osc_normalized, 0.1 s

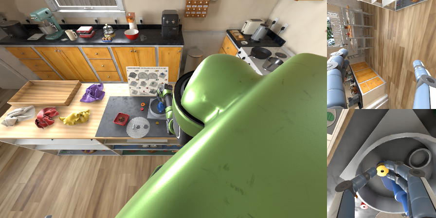R 492 -588 71, 0 0 -100, -98 17 0, 15, tips 0 -17 144, 12 14 146, -12 16 146. L 408 407 267, 71 41 -57, -49 -28 -82, 126, tips 0 75 145, 12 -74 147, -12 -74 147. Base. Head -54 56. Camera 74 -60 922, 33 -45 -83, -81 -59 0

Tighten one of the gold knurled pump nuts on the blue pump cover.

[0.000, 0.000, 0.000, 0.000, 0.011, 0.021, 1.00, 0.000, -0.028, 0.011, 0.000, 0.020, 0.007, 0.000, 0.018, 0.010, 0.000, 0.000, 0.000, 0.000, 0.000, 0.000, -1.00, 0.000, 0.000, 0.000, 0.000, 0.000, 0.000, 0.000, 0.000, 0.000, 0.000, 0.000, 0.000, 0.000, 0.000]
